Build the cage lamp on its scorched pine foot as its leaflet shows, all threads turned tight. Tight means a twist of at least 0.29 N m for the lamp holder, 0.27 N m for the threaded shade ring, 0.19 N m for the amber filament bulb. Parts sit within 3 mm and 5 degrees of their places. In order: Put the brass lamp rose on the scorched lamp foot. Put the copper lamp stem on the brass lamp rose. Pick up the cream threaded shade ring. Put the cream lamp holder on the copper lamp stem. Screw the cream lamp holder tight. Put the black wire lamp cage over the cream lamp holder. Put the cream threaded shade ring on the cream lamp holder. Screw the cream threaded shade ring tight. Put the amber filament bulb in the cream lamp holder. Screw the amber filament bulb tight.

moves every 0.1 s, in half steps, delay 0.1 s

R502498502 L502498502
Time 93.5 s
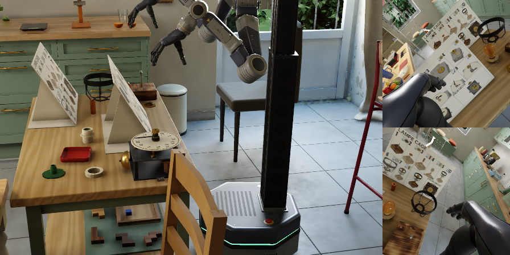C521 R449603853500600500400500500096t515488623i521606624m504606625r487607622l472604602e526603832 L483619750500600500600500500096t515512623i521394624m504394625r487393622l472396602e562621733

hold
R498492502499498504500
R490482500499496508500e488500508
R480468499496494512500e477500514
R474458500497492516500e471498517
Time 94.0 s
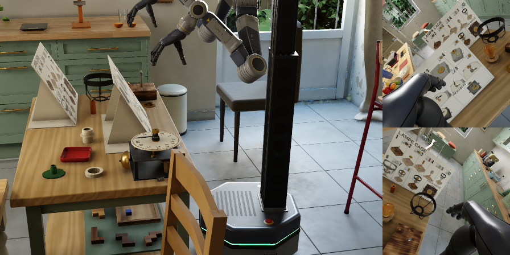C521 R447600852496600499400496498096t515488623i521606624m504606625r487607622l472604602e524602833 L483619750500600500600500500096t515512623i521394624m504394625r487393622l472396602e562621733

R468446499497490520500e466498523
R464436496498486524500e461498530
R464428496499484528500e455498539
R464422496501482529500e452496545
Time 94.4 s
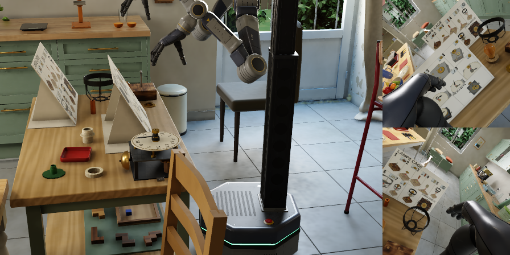C521 R438587851480598497403480489096t515488623i521606624m504606625r487607622l472604602e515602840 L482619750500600500600500500096t515512623i521394624m504394625r487393622l472396602e562621733

R466418494503478529500e449494550
R471420493505476529500e447494560
R477424492509474530500e450496569
R483434491514472527500e451494577
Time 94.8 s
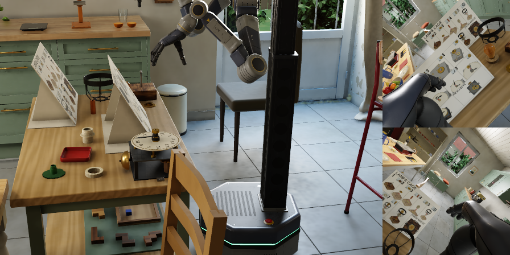C521 R430569849460592496412461472096t515488623i521606624m504606625r487607622l472604602e503600853 L483619750500600500600500500096t515512623i521394624m504394625r487393622l472396602e563621733

R487448490516472523500e456494584
R492464488519470517500e461492591
R497482491520470511500e466490598
R498498498519470507500e472490605
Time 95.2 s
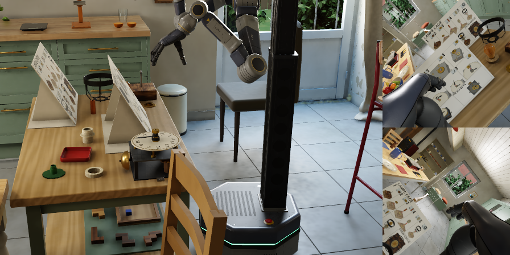C521 R426559846447585499428454447096t515488623i521606624m504606625r487607622l472604602e494598873 L483619750500600500600500500096t515512623i521394624m504394625r487393622l472396602e562621733

R499514506518470501500e482486609
R502530514519472495500e492484612
R506544525516476488500e500482608
R509558534515480482500e509484605
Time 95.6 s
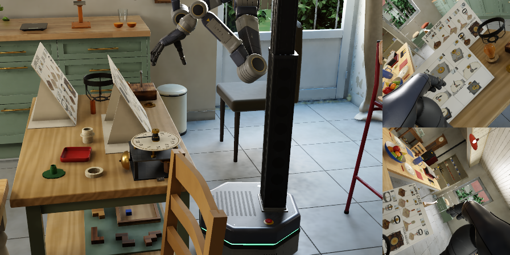C521 R426564848448585501441465427096t515488623i521606624m504606625r487607622l472604602e492595897 L482619750500600500600500500096t515512623i521394624m504394625r487393622l472396602e563621733

R512568540512482478500e516482600
R516572547509486473500e524482597
R521572554505490470500e530482588
R523570559503494472500e535486581
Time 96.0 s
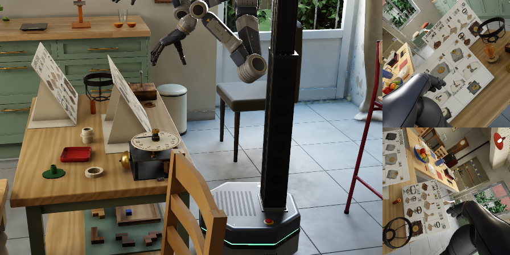C521 R429580857464593504446483418096t515488623i521606624m504606625r487607622l472604602e497591918 L482619750500600500600500500096t515512623i521394624m504394625r487393622l472396602e563621733

R527566557501496472500e535484571
R527560555499498471500e536484563
R526552551496500475500e534486552
R527544545496502477500e531488544
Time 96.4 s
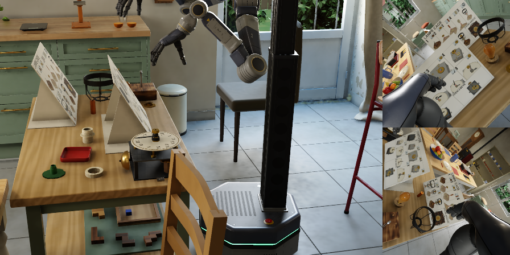C521 R435594869485599503445494416096t515488623i521606624m504606625r487607622l472604602e505588933 L483619750500600500600500500096t515512623i521394624m504394625r487393622l472396602e563621733

R524534538495504481500e527490535
R519526530496504485500e522492526
R515518521498502489500e513494516
R510510512499502494500e509496510
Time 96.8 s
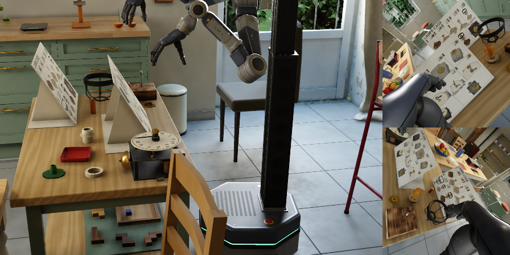C521 R441602877499600500443499418096t515488623i521606624m504606625r487607622l472604602e510586939 L483619750500600500600500500096t515512623i521394624m504394625r487393622l472396602e562621733

R505504505
hold
hold
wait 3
R504496501
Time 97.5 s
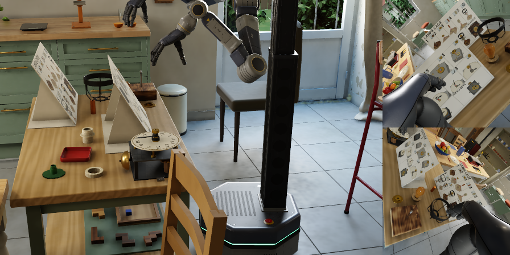C521 R441603878500600500442500418096t515488623i521606624m504606625r487607622l472604602e511586939 L483619750500600500600500500096t515512623i521394624m504394625r487393622l472396602e562621733

R506496501
hold
hold
hold
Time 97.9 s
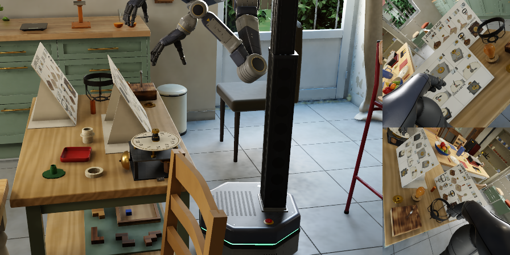C521 R441602878500600500442500418096t515488623i521606624m504606625r487607622l472604602e511586940 L483619750500600500600500500096t515512623i521394624m504394625r487393622l472396602e562621733

B500500502
B502498510
B506494522
B509491534
B511489545
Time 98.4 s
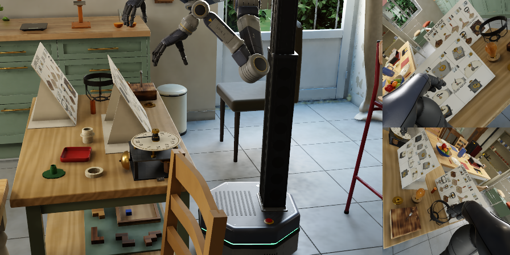C521 R437602871499600500448500415096t515488623i521606624m504606625r487607622l472604602e502586937 L486619746500600500600500506096t515512623i521394624m504394625r487393622l472396602e567621734

B514486555
B516484563
B518483569
B519483573
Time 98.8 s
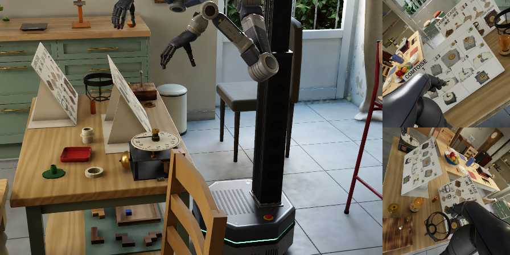C521 R426603854500600500462500408096t515488623i521606624m504606625r487607622l472604602e477586927 L495619738500600500597500522096t515512623i521394624m504394625r487393622l472396602e578621740

B519483574
B518483573
B518483570
B517484565
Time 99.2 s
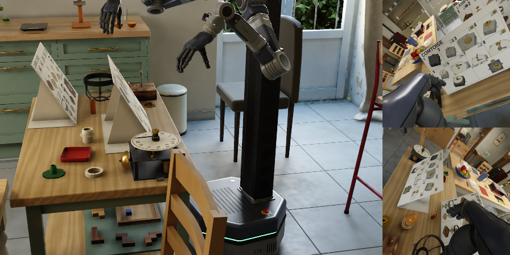C521 R417603822500600500487500401096t515488623i521606624m504606625r487607622l472604602e450586909 L512619728500600500589500546096t515512623i521394624m504394625r487393622l472396602e591621750

B514486558
B512488548
B509491537
B506494526
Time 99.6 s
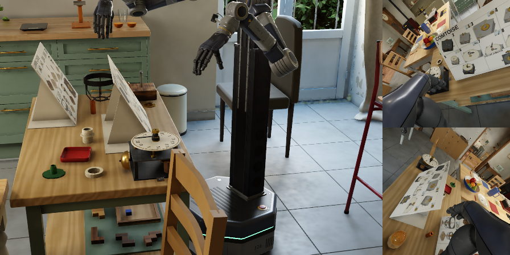C521 R415603805500600500501500400096t515488623i521606624m504606625r487607622l472604602e435586894 L522619724500600500581500558096t515512623i521394624m504394625r487393622l472396602e598621758

B503497513
hold
hold
B500500500
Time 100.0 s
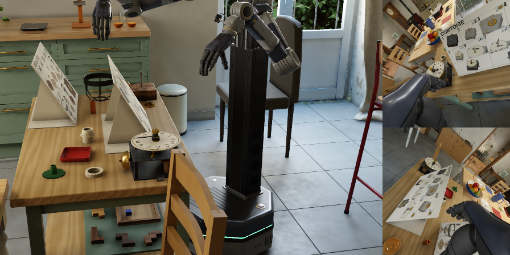C521 R415602800500600500504500400096t515488623i521606624m504606625r487607622l472604602e433586891 L526619724500600500579500561096t515512623i521394624m504394625r487393622l472396602e599621759

Li499500500m500508500r500502501
Li497500500m500530494r500525500l501510505
Li495500500m501553474r501555484l504540505
Li495500500m502550454r502559458l507562483
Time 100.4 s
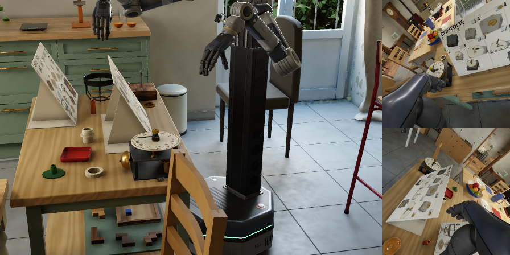C521 R415603800500600500504500400096t515488623i521606624m504606625r487607622l472604602e432586891 L525619723500600500579500561092t515512623i519394624m504416622r487410623l472402606e599621759

Lm502529458r502537446l506551456
Lm501509476r501512463l503523457
Ll500502475
Lm500500498r500499497l500499494
